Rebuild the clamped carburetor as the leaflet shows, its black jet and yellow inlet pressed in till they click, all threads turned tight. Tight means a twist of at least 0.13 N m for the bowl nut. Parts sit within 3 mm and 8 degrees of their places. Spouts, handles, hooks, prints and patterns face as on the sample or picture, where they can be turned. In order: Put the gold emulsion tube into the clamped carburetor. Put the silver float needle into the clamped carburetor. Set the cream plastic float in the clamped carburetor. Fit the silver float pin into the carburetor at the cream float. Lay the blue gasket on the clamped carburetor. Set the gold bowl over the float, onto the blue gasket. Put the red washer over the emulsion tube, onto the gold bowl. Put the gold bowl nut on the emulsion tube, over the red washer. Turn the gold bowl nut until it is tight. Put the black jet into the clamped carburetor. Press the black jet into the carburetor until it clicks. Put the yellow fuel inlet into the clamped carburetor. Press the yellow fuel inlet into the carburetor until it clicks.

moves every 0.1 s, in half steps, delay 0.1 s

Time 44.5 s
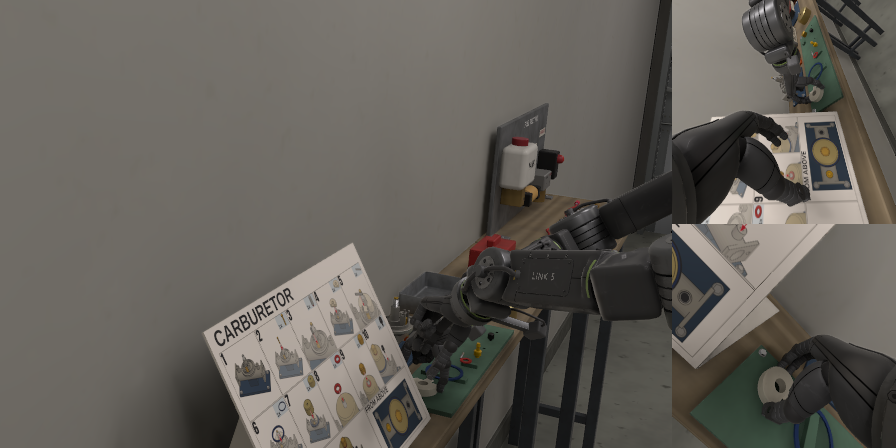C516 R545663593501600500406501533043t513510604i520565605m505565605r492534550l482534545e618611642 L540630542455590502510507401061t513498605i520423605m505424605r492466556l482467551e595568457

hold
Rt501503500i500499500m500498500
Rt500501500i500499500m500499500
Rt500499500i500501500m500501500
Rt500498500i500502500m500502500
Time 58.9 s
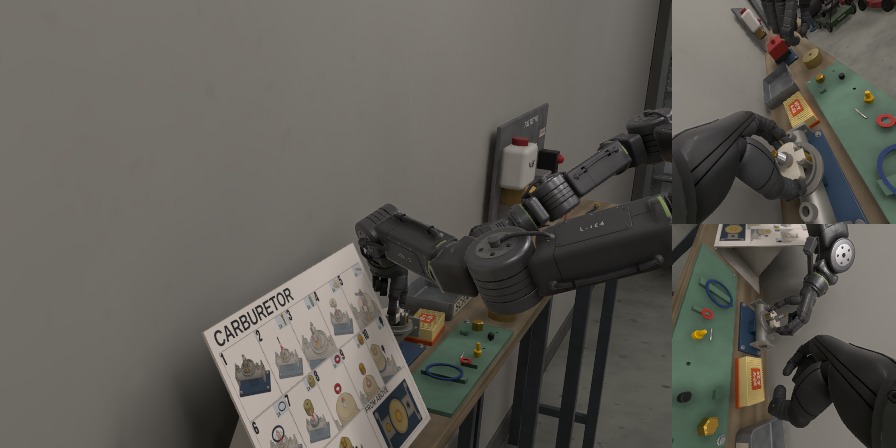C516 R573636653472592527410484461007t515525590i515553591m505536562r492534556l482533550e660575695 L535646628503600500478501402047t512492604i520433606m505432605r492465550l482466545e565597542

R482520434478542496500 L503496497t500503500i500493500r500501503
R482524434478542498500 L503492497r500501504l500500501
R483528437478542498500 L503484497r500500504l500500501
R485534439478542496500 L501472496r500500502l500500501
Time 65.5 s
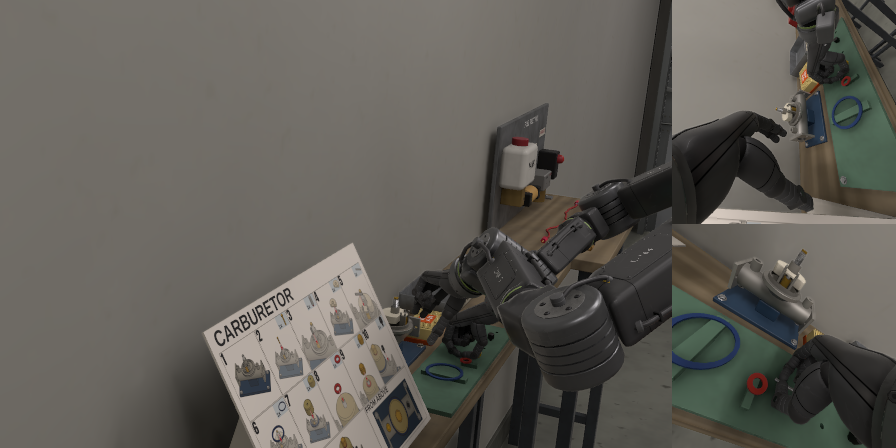C516 R566668629491599493418497557000t514531590i516543592m505537558r492534552l483534547e639606674 L544635587455589507513514402076t512505604i520417606m505416606r492466556l483467550e573597487

R485496508
R483498509
R483498509
R486500506i500498499
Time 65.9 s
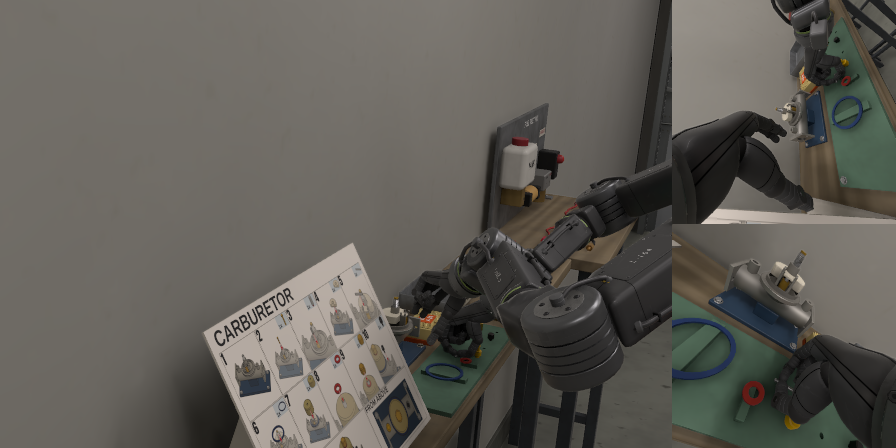C516 R564667631492599493418497557000t514531590i516543592m505537558r492534552l483534547e638605674 L544635587455589507513514402076t512505604i520417606m505416606r492466556l483467550e573597487

R493502504t500501500i500499500
R498502501t500499500i500501500
Rt500498500
Rt500497500i500502500
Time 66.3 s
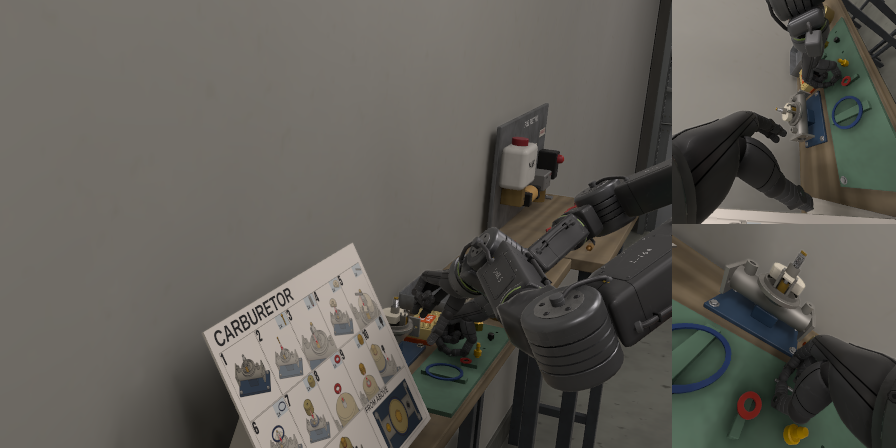C516 R562668631491599493418497557000t514531590i516543592m505536557r492534552l483534547e637604673 L544635587455589507513514402076t512505604i520417606m505416606r492466556l483467550e573597487

Rt500497500i500503500
Rt500494500i499508500m500500501r500500501l500500501
Rt500492501i499508500m500500503r500500502
Rt500492501i499506500m500500504l500499502
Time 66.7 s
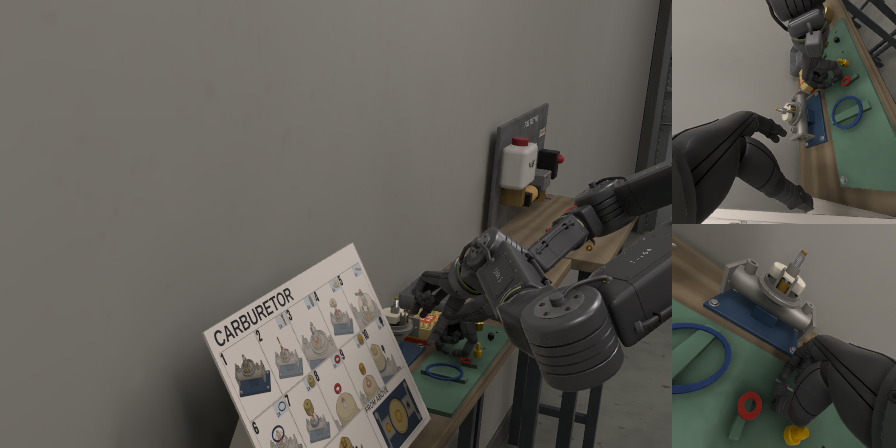C516 R561668631491599493418497557002t514528590i516547592m505536558r492534552l482534547e637604673 L544635587455589507513514402076t512505604i520417606m505416606r492466556l483467550e573597487

Rr500500502l500499502
Rm500500502
Rr500500502l500500501
hold
R502498501
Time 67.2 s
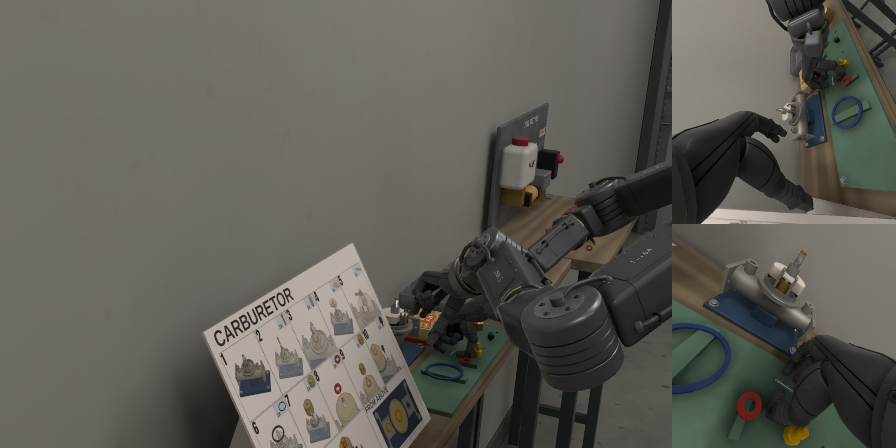C516 R562668632492599493418497557011t514521590i515553592m505536562r492534556l482533550e637604673 L544635587455589507513514402076t512505604i520417606m505416606r492466556l483467550e573597487

R502496501
R502490501500498500500t500499501
R502482501500494500500t500501500
R502472499502488501500t500503500
R502466499504478501500t500505500
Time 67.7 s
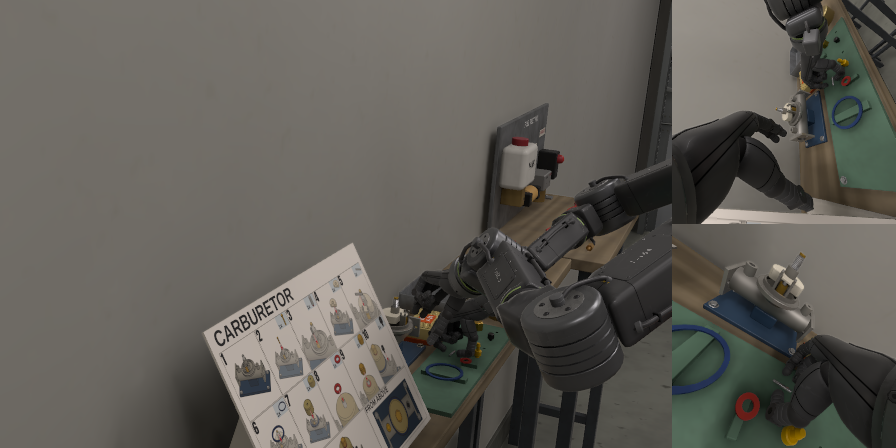C516 R562666632492599493417497555011t514521591i515553592m505536562r492534556l482533550e637603674 L544635587455589507513514402076t512505604i520417606m505416606r492466556l483467550e573597487

R502464501506468502500t500504500
R502464501508460502500
R502462499508456502500e507458527
R502460499510452503500
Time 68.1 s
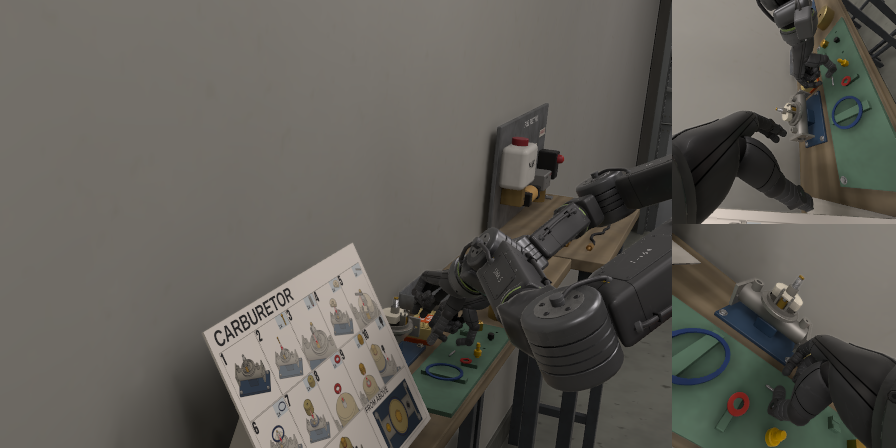C516 R562661632492600495409495542007t514525591i515553592m505536562r492534556l482533550e638600677 L544635587455589507513514402076t512505604i520417606m505416606r492466556l483467550e573597487

R502458499510452503500
R502456501510452503500t500496500i499504500
R504454499508452502500t499492501i498508500
R504456499508452502500t499493500
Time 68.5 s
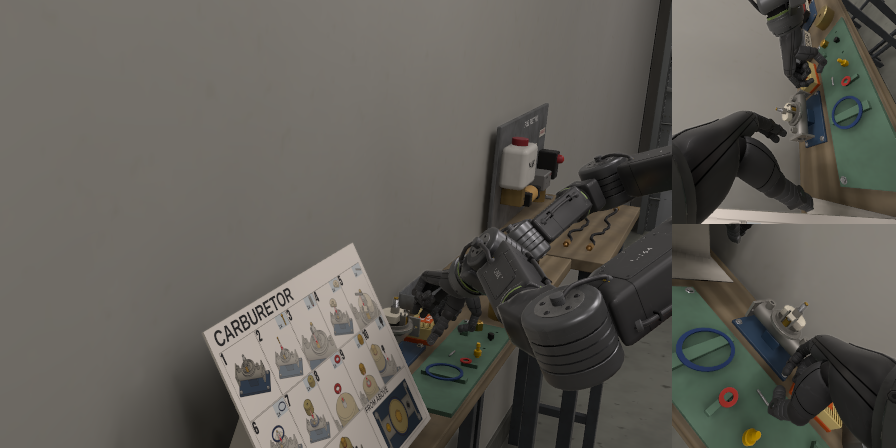C516 R561655631492600498402492516008t514525591i515554592m505536562r492534556l482533550e639593681 L544635587455589507513514402076t512505604i520417606m505416606r492466556l483467550e573597487

R504460499508452500500
R504470499508452500500
R504486501510452501500e497458512
R504504501510452503500e494466507
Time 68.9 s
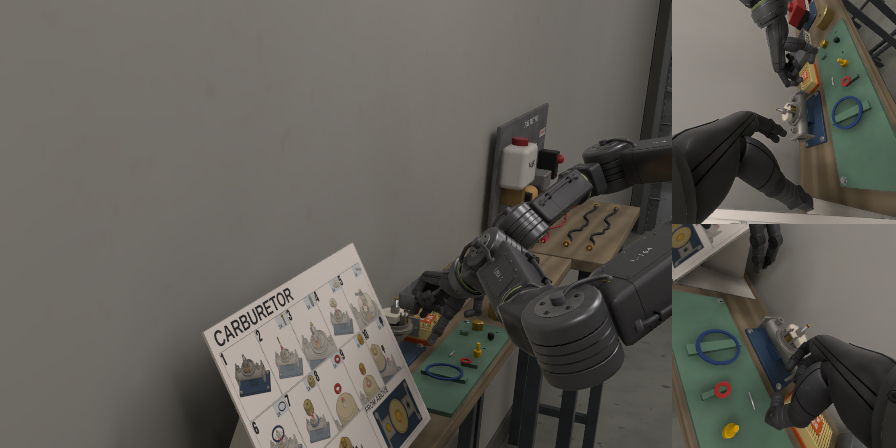C516 R562648631491600501402492484018t513518591i514561592m505536562r492534556l482533550e641584686 L544635587455589507513514402076t512505604i520417606m505416606r492466556l483467550e573597487

R504520499508452502500
R504528499508452502500
R504532499508452502500
R502530499508452502500
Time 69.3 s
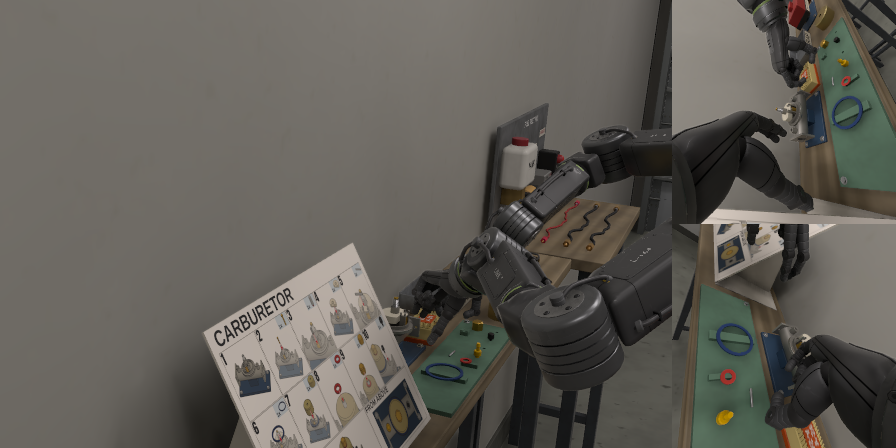C516 R562651631490599504410492458018t513518591i514562592m505536562r492534556l482533550e639580686 L544635587455589507513514402076t512505604i520417606m505416606r492466556l483467550e573597487

R502528499508452500500
R502524499510452501500
R502520501510456503500
R505516497508458502500e442432464
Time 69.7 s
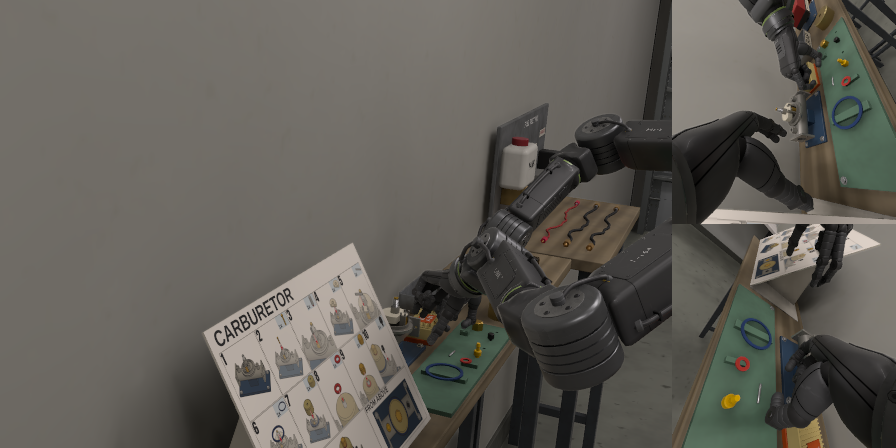C516 R562656631488599505425495434018t513518591i514562592m505536562r492534556l482533550e633573683 L544635587455589506513514402076t512505604i520417606m505416606r492466556l483467550e573597487

R501512498508464502500e449452466
R499510502508466502500e493510494
R501508502508468502500
R506506502504472501500
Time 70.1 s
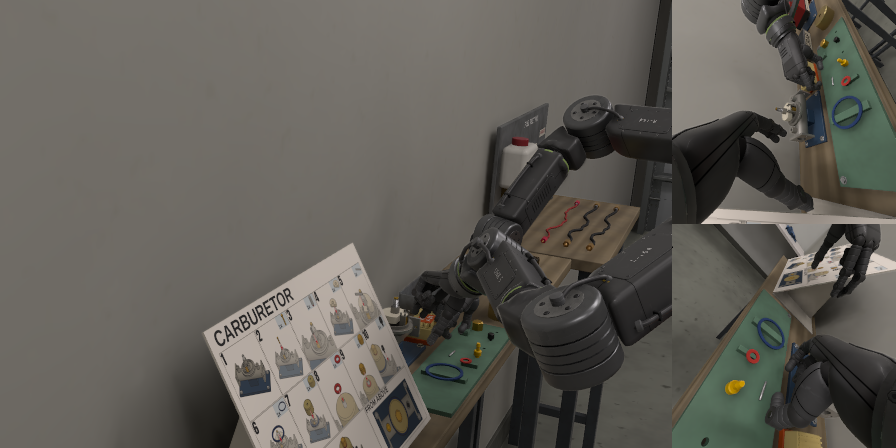C516 R562658631486599507439497421018t513518591i514562592m505536562r492534556l482533550e628568680 L544635587455589507513514402076t512505604i520417606m505416606r492466556l483467550e573597487

R506504502502478501500
hold
hold
hold
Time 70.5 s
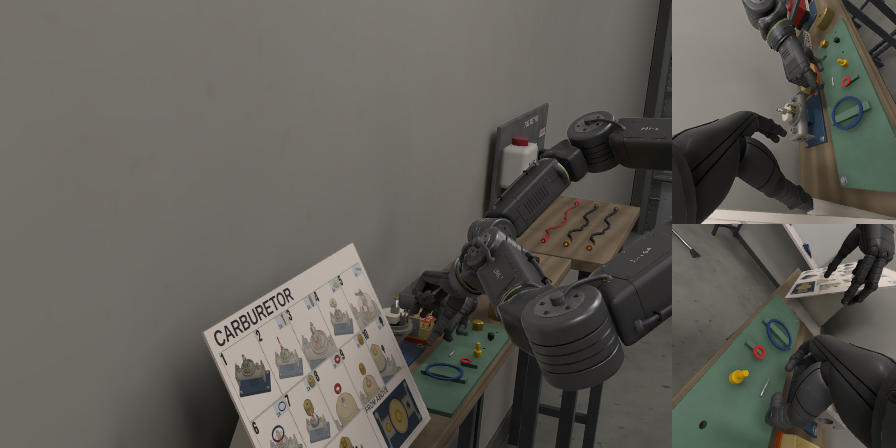C516 R562659632485599507450498414018t513518591i514562592m505536562r492534556l482533550e631575682 L544635587455589506513514402076t512505604i520417606m505416606r492466556l483467550e573597487

hold
hold
R504504499
R502512499501500502500
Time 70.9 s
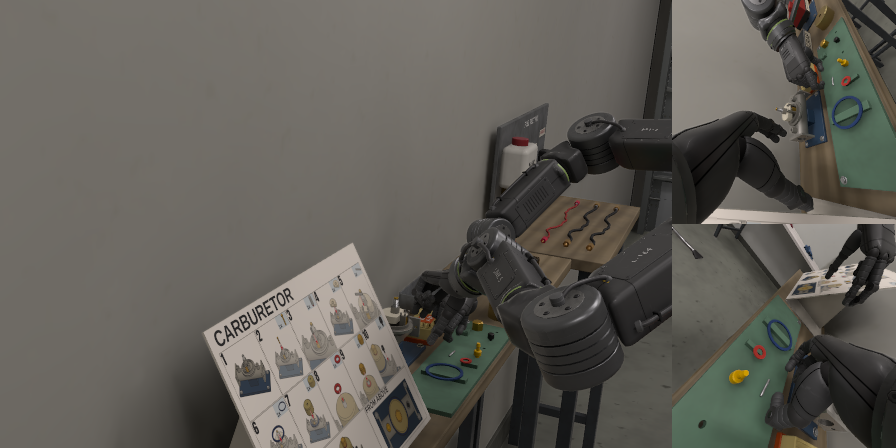C516 R562659632485599507450498413018t513518591i514562592m505536562r492534556l482533550e631575682 L544635587455589507513514402076t512505604i520417606m505416606r492466556l483467550e573597487

R502524499501498502500
R503532497
R503536497
R502532499
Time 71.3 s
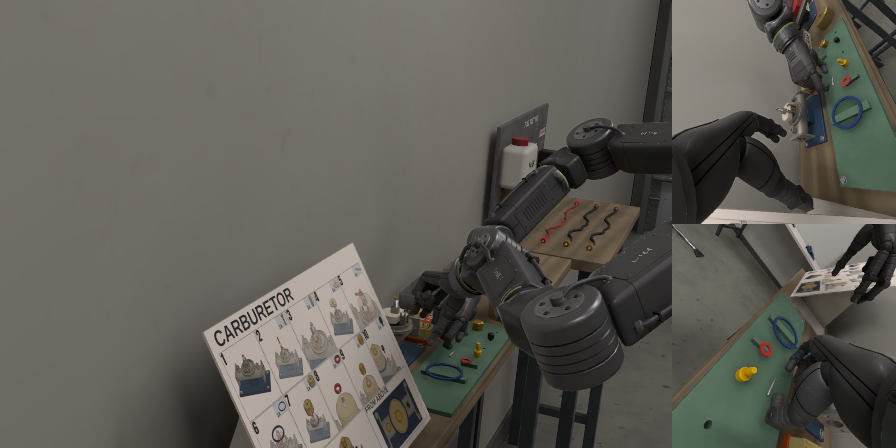C516 R562664631484598507451498413018t513518591i514562592m505536562r492534556l482533550e631578681 L544635587455589507513514402076t512505604i520417606m505416606r492466556l483467550e573597487

R502524499
R502514501
R502506499
hold
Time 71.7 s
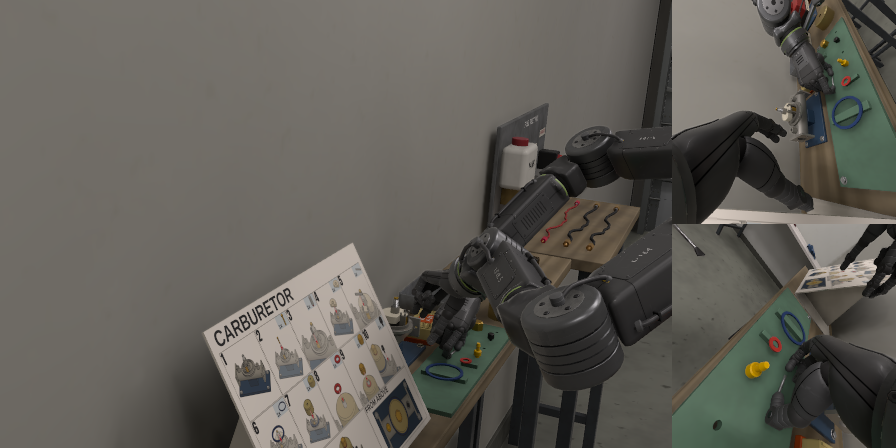C516 R562667631484598507451498413018t513518591i514561592m505536562r492534556l482533550e631582680 L544635587455589507513514402076t512505604i520417606m505416606r492466556l483467550e573597487

hold
R502500499500498500500t501505500i501495500
hold
Ri501495500
Ri500495500
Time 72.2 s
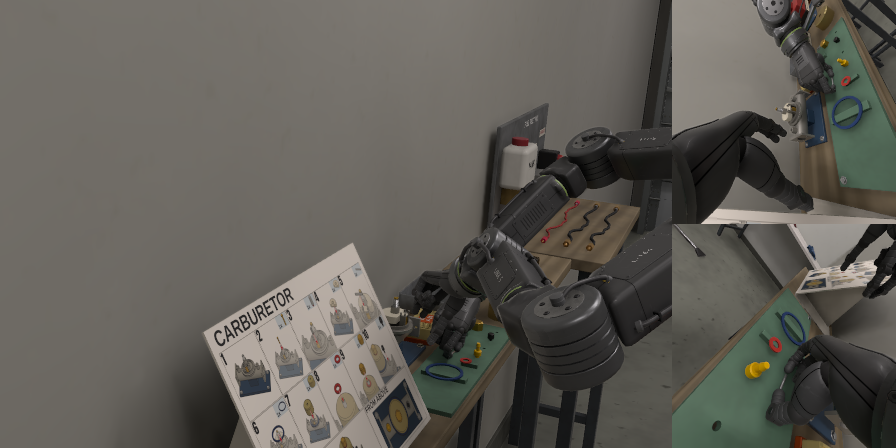C516 R562668631484598507452498412012t514522591i515557591m505536562r492534556l482533550e631582680 L544635587455589507513514402076t512505604i520417606m505416606r492466556l483467550e573597487

Ri500499500
Rt500498499i500499499m500500499r500500499
Rm500500498r500500498l500500499
Rt500501499i500497499l500500498
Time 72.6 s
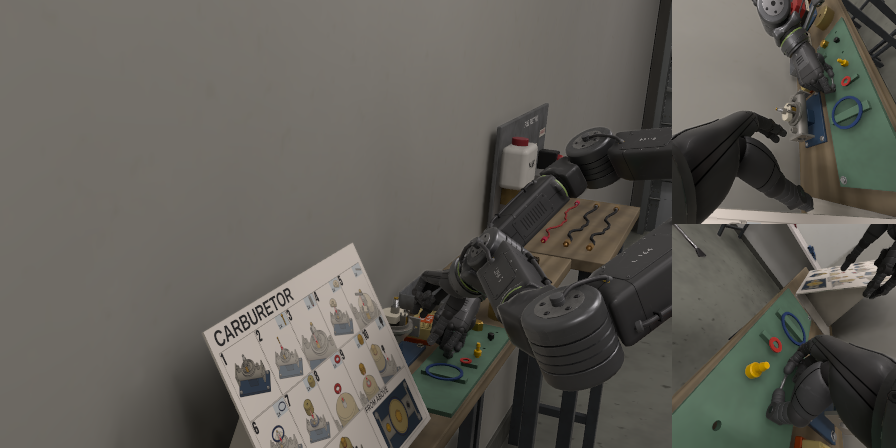C516 R562668631484598507452498412013t514521590i514556591m505536561r492534555l482533549e631582680 L544635587455589507513514402076t512505604i520417606m505416606r492466556l483467550e573597487

Rm500500498r499500498
Ri500498500
Rt500501500
hold
hold
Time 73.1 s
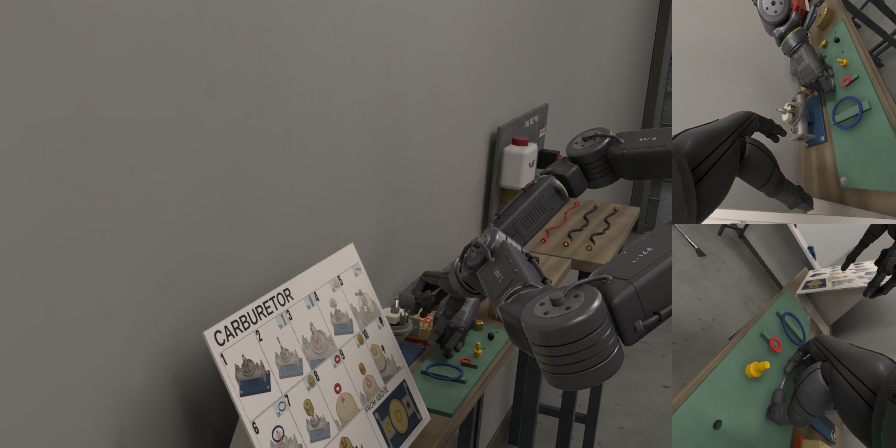C516 R562667631484598507452498412012t514521591i514556591m505536559r491534553l482533548e631582680 L544635587455589507513514402076t512505604i520417606m505416606r492466556l483467550e573597487

R502498499
R502492499
R501476498
R496458499500498500500e498470506
R488434497500496500500
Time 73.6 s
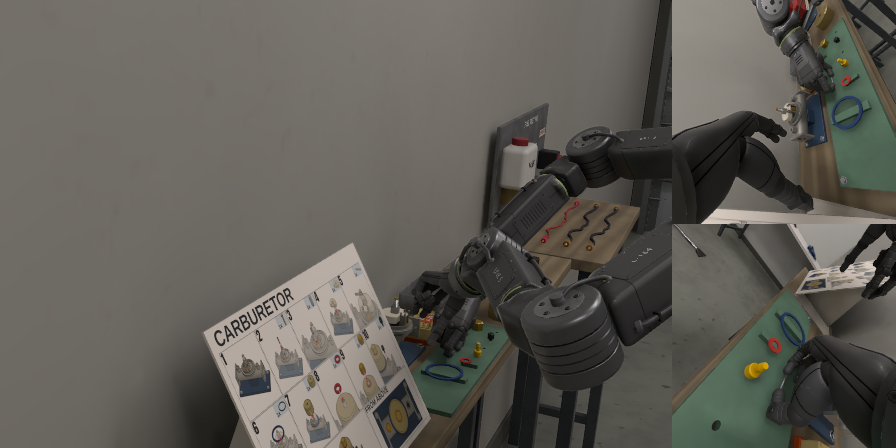C516 R562666631484598507452498412012t514521591i514556592m505536559r491534553l482533548e631580681 L544635587455589507513514402076t512505604i520417606m505416606r492466556l483467550e573597487

R477416493500494500500
R456406487500492500500
R439406482501492498500
R423418477501492498500
